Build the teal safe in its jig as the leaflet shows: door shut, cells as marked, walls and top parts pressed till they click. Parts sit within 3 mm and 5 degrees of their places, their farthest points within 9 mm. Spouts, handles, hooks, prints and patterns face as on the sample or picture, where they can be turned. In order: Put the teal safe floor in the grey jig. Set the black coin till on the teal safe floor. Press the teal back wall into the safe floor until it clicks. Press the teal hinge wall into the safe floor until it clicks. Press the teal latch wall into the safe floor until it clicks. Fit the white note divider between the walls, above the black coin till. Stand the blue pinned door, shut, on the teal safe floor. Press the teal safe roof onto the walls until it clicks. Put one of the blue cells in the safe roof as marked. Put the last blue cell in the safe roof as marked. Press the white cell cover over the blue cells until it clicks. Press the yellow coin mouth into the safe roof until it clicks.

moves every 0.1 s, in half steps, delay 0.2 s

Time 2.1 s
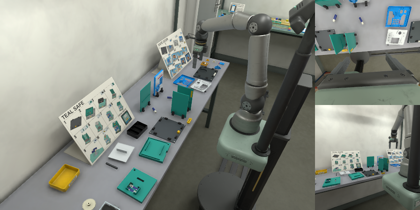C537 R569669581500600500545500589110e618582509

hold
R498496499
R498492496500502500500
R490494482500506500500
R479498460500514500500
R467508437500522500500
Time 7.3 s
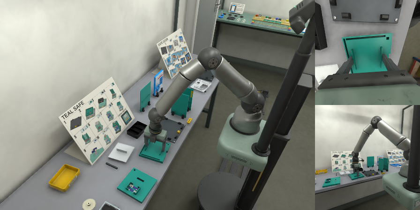C537 R505740468500600500594500466087e561611482

hold
hold
hold
hold
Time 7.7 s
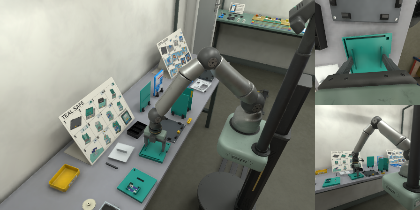C537 R505740468500600500594500465087e561611483

hold
R502494501
R502488501
R503470509
R511454524500502500500
R522452550500504500500
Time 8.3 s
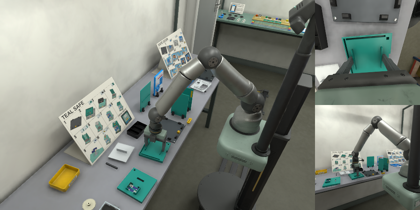C537 R505738468500600500594500465087e563609484

R531458573500506500500
R536468586498506499500
R539478590498506499500
R540486591501508498500
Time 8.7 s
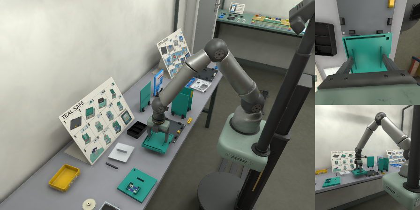C537 R511728481499600500592501462087e571600492

R540490591501508498500
R536500586500506500500
R533514577500506500500
R522528550
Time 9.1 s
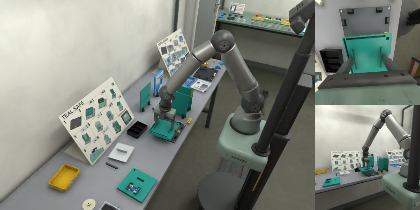C537 R520725501500600500590500457087e578596500

R511536524
R504530508
R502516501
hold
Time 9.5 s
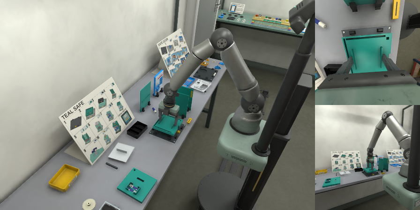C537 R524732510500600500589500455087e575599504

R498500499500502500500
hold
hold
R499502502e497502508
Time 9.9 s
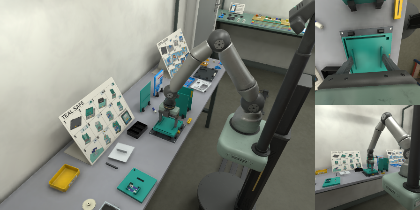C537 R524733510500600500589500454087e574599504

R499508502e494504508
R499512502e491508503
R500512500e492508502
R500512500e492506502
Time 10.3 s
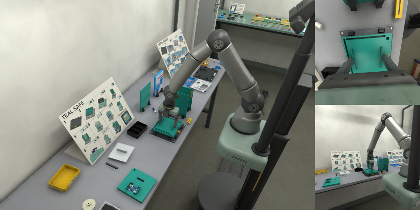C537 R524735511500600500589500455087e573600505

R500510500e492506502
R500508500e493506500
R500506500e496504499
R500504500e497502501
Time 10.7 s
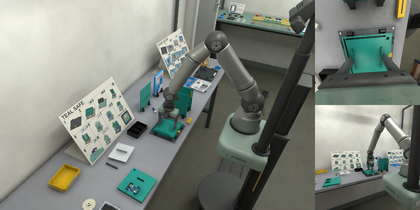C537 R524737511500600500589500455087e571602505

R500500500500502500500e500502500
Re501502503
hold
R500502500500500500510
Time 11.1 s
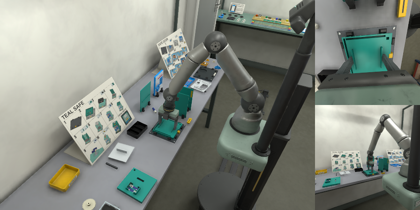C537 R524738511500600500589500454087e571602505

hold
R500500500
R500496500
R500488500
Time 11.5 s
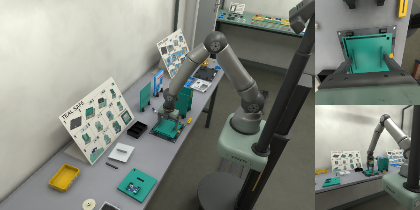C537 R524738511500600500589500454097e570602505

R496472499
R485458497500502500500
R458454494
R433458489500504500500
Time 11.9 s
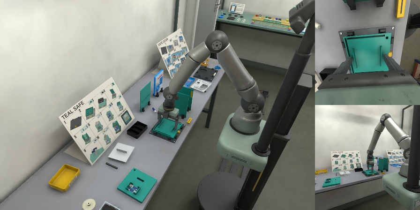C537 R523734511500600500589500454097e574599504

R413466486500506500500
R407476484500506500500
R405484485500504500500
R405490485500504500500
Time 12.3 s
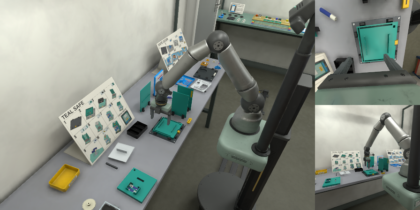C537 R507725508500600500587500451097e569603502

R406498486500504500500
R413508486500506500500
R436520489
R459530492501502503500
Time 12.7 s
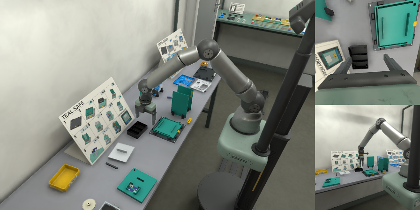C537 R486724505501600500585499448097e558614500

R481524500e484522506
R494514501
R500506500
hold
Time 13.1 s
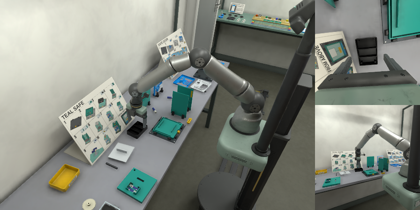C537 R478729504500600500585500447097e553619500

hold
hold
R500504500
R502510501
R502524501
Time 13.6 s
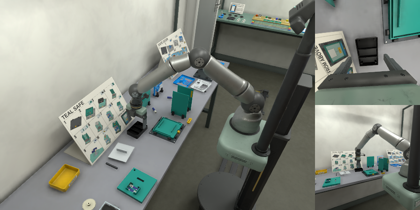C537 R479729504500600500585500447097e553620500

R502536501
R503542499
R503540499
R500526500
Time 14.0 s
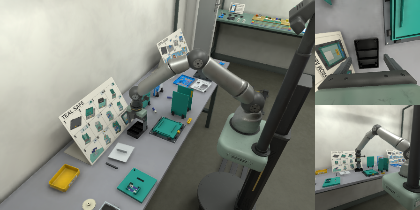C537 R479735504500600500585500447097e551623500

R500514500
hold
R500502500
R500500500500500500473
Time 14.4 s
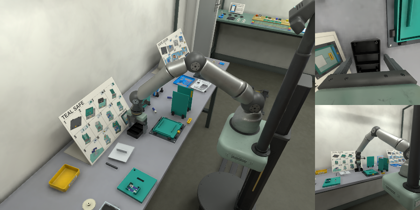C537 R479741504500600500585500447097e550625500

hold
hold
hold
hold
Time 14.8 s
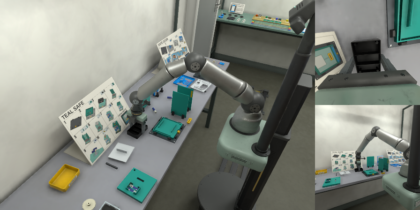C537 R479741504500600500585500447075e550625500

hold
R499494502
R502486501
R509468501500498500500
R519452503
R546444506500498500500
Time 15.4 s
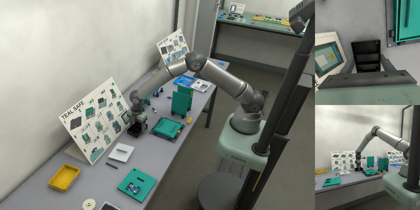C537 R480737504500600500585500447075e551622500

R573448510500496500500
R588460512500496500500
R595472515499496497500
R600480516499496497500
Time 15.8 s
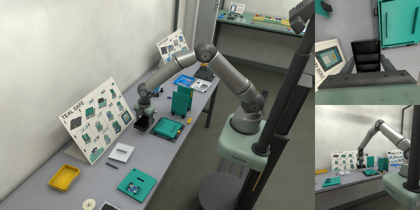C537 R494726506499600500586501449075e563608501

R598488515498494499500
R592500513e552462513
R582512511501496498500e538474511
R555526508
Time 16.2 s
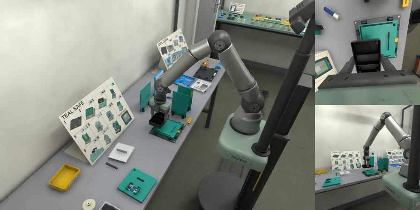C537 R516724509499600500588500452075e576597503

R526536505
R509532504
R503518502
R500506500
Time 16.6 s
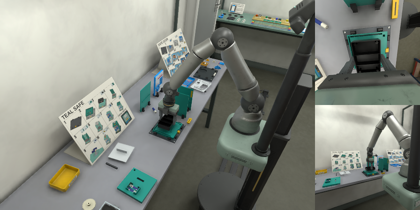C537 R524730510500600500589500454075e576598504

R498502499
hold
hold
R500504500
R500508500
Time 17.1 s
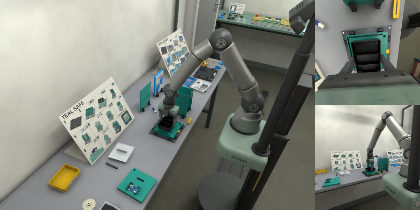C537 R524731510500600500589500454075e575598504

R500514500
R500516500
R500514500
R500512500
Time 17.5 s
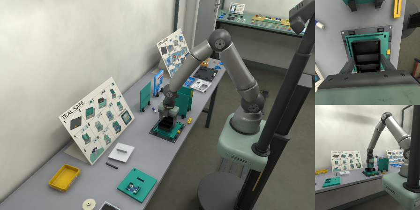C537 R524733510500600500589500453075e574600504

hold
R500502500
hold
hold
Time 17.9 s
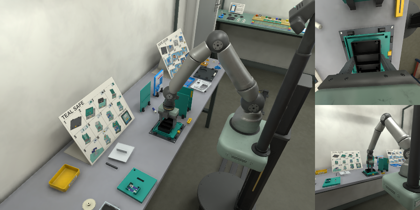C537 R524735510500600500589500453075e572600504

R500502500500498500513
hold
hold
hold
R500496500
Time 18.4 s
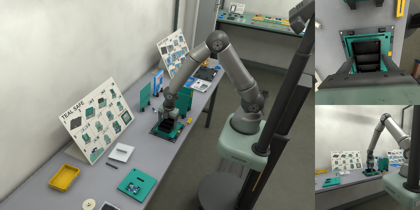C537 R524735510500600500589500454088e572600504

R500490500
R499474502
R497452505
R487434520
R472426539
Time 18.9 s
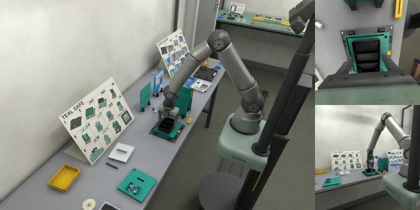C537 R523731510500600500589500454088e577597504

R461426556498502499460
R454430566500500500460
R451436571500500500460
R448440571500500500484
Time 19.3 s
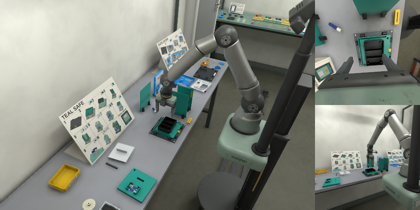C537 R517715520500600500589500454067e582594507

R447444573
R449446574
R448448576
R447450577
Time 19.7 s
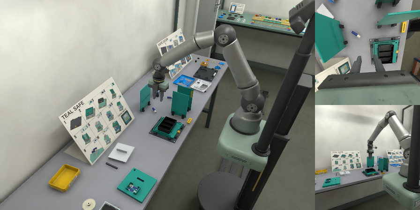C537 R506701536500600500589500454036e579597513

R445458576
R448466576e464542543
R454484566
R466508547
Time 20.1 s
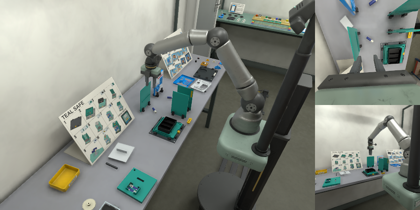C537 R494691554500600500589500454036e572605521

R479520524
R492518509
R499510502
R500506500
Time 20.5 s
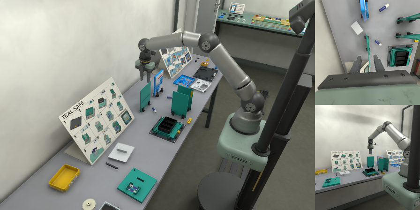C537 R488692563500600500589500454036e567611525

hold
hold
hold
R501506498
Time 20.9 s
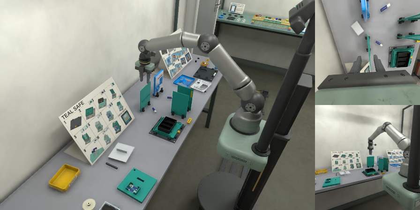C537 R488693563500600500589500454036e567612526

R501514498
R503536499
R503558499
R501574498
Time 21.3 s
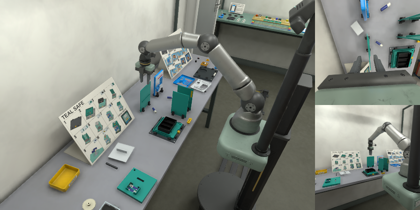C537 R488697563500600500589500454036e567612526

R500578500
R500576500
R500564500
R501542498
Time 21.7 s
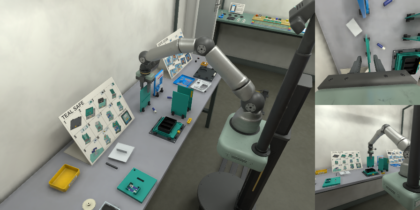C537 R488714563500600500589500454036e563617527

R500520500
R500508500
hold
hold
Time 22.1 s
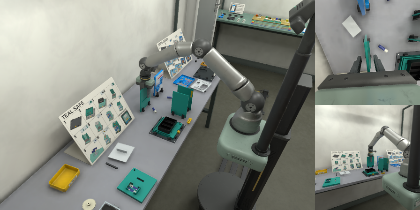C537 R488721562500600500589500454036e561620528

R499498502500498500464
hold
R502500501
hold
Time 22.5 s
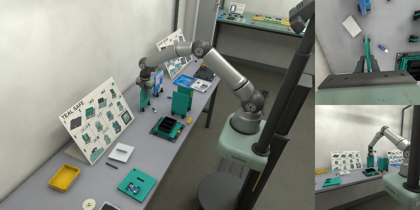C537 R488720562500600500589500455003e561620528

R500500500
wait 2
R500494500
R500486500
R500468500
R502452497
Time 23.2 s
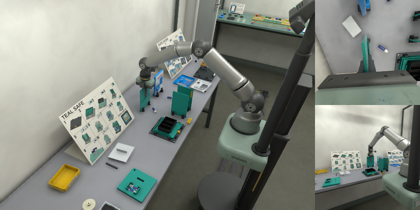C537 R488720562500600500589500455003e561619528

R509444482
R519448464
R530460441
R540474421
